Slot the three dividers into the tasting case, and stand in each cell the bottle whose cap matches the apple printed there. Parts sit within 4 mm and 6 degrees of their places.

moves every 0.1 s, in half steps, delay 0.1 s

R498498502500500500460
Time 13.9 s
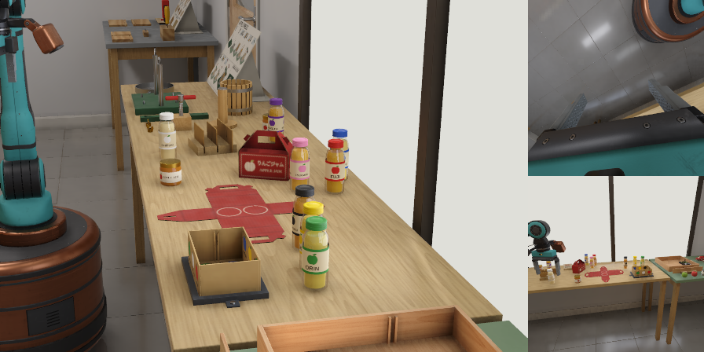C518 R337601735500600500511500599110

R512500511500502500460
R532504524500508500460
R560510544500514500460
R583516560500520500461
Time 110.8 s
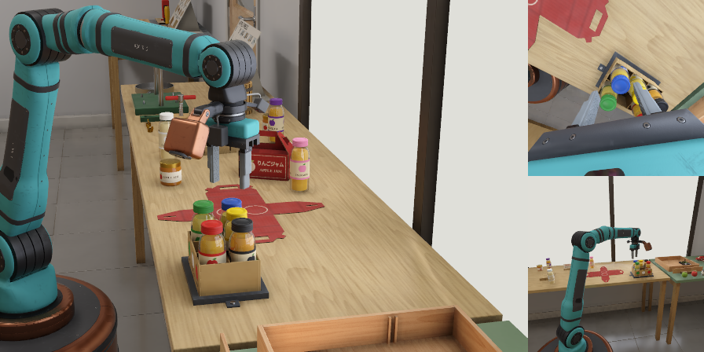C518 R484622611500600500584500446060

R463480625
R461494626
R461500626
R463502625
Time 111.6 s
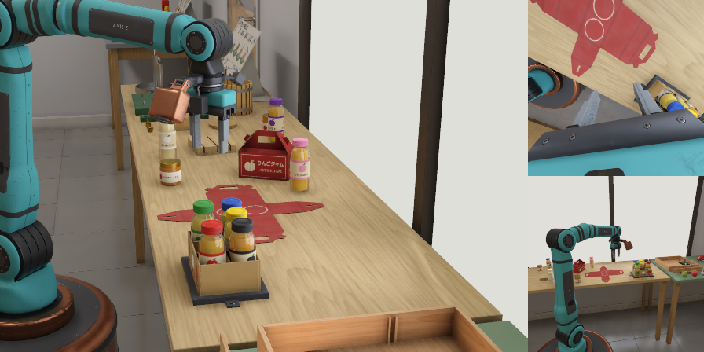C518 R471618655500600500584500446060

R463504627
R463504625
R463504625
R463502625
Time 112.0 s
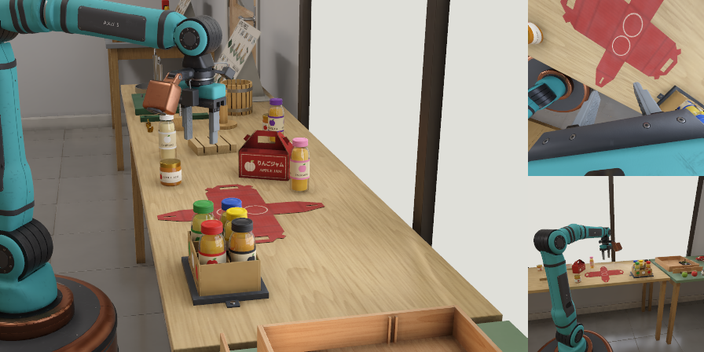C518 R465619677500600499584500446060

R463502625
R463504625
R463504625
R463504625
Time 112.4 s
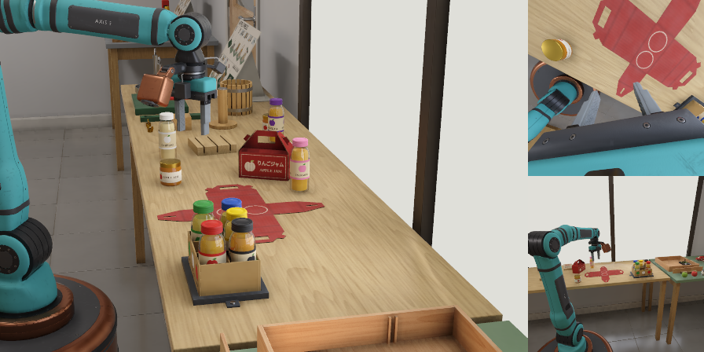C518 R458620700500600499584500446060

R463504627
R463502625
R463504625
R463502625
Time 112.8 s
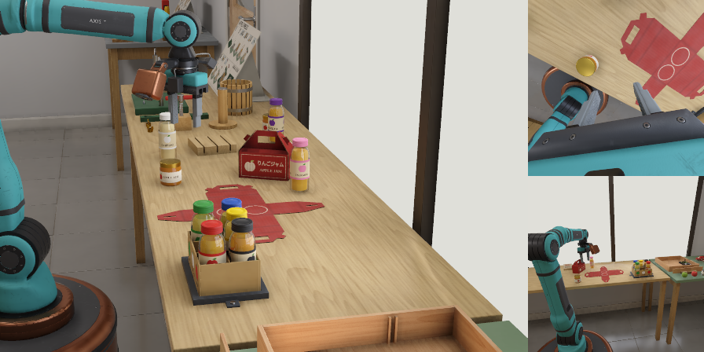C518 R451622725500600499584499446060

R463504627
R465504625
R465504625
R465502625
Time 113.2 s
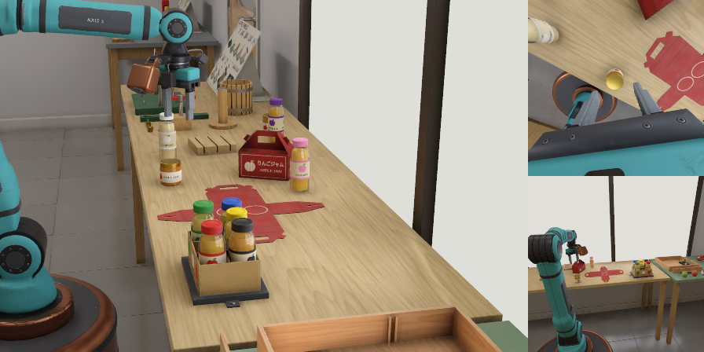C518 R445623744500600499584499446060

R463502627
R463504627
R463504625
R467504618
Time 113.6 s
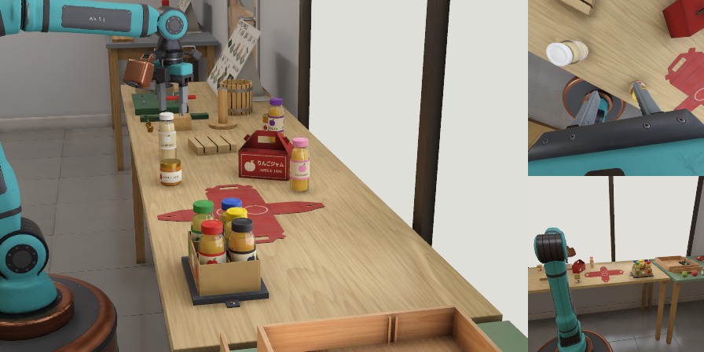C518 R439624767500600499584499446060

R470502606
R477502583
R482500560
R490498533
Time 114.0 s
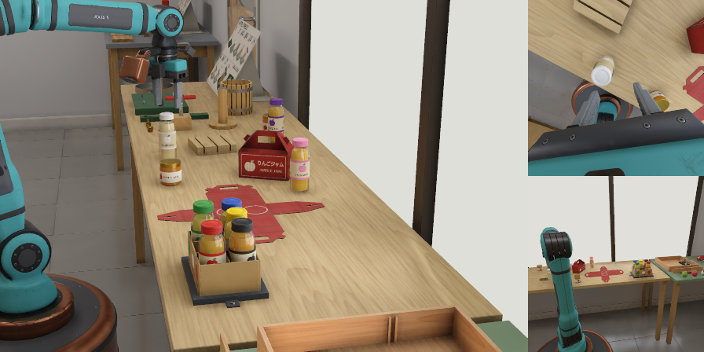C518 R433625786501600499584499446060

hold
hold
hold
hold
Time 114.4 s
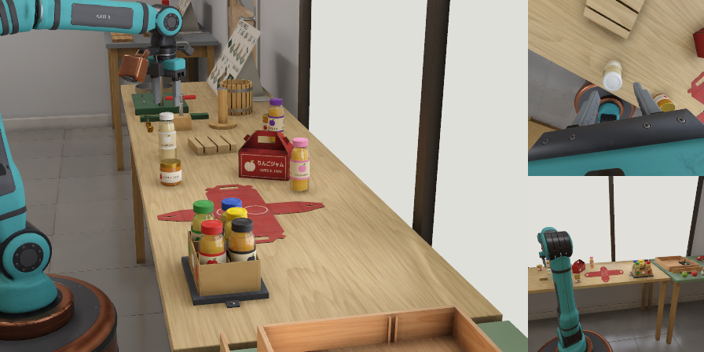C518 R432625790500600500584500446060

R498498500
R498498498
R499500496
hold
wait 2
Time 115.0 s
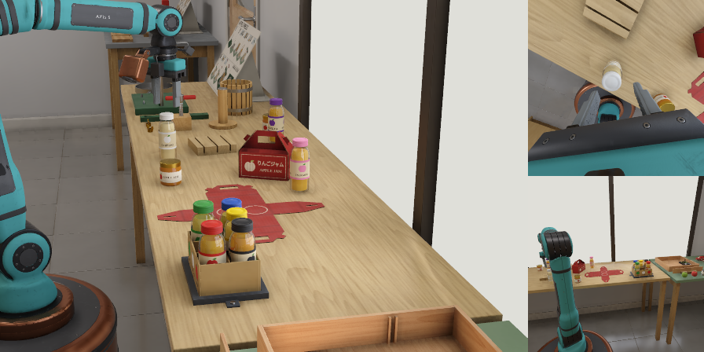C518 R432625790500600500584500446060

R494512507
R493528513
R493546515
R494552509
R495548503
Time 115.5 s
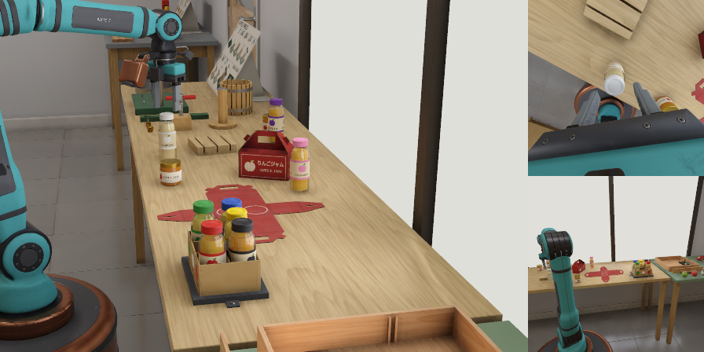C518 R432629792500600500584500446060

R496536499
R498518500
hold
hold
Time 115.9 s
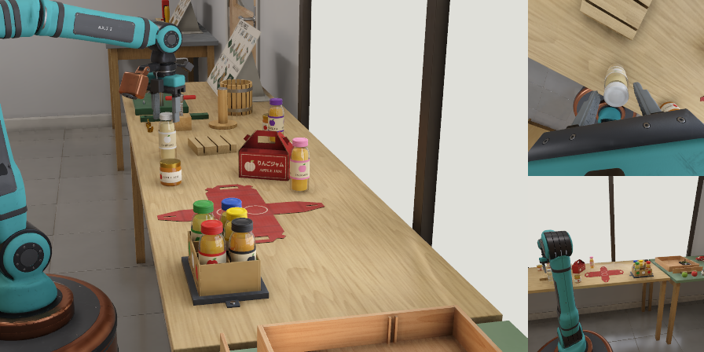C518 R432637792500600500584500446060

R498498498500500500460
R498498498500500500460
R498498500500500500460
R498498500500500500490
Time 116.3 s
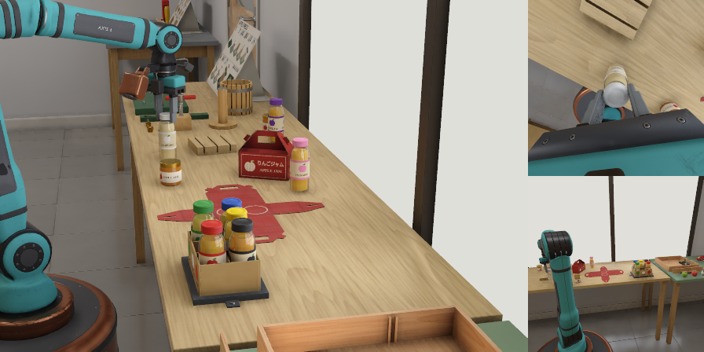C518 R432637792500600500584500446038

R498498500500500500490
R498498500500500500490
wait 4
R498474498
R498448498
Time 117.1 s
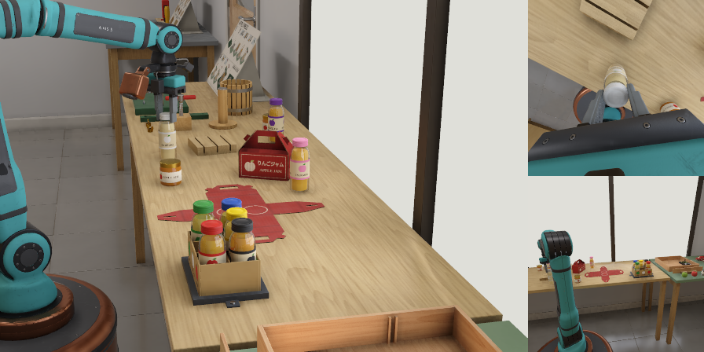C518 R432637792500600500584500446038

R498410489
R503386480
R507376461
R511380445
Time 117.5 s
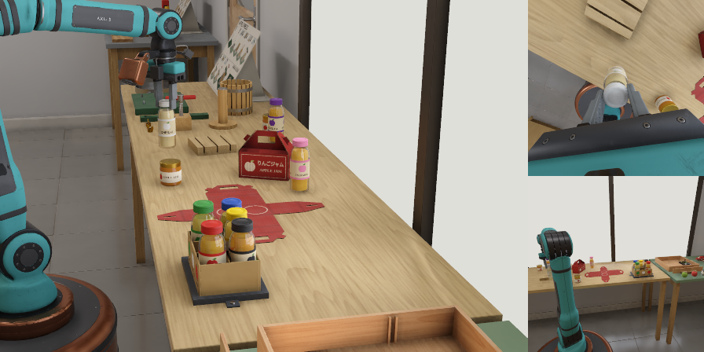C518 R432624791500600500584500446038

R513394425
R516406411
R520422396
R524436388
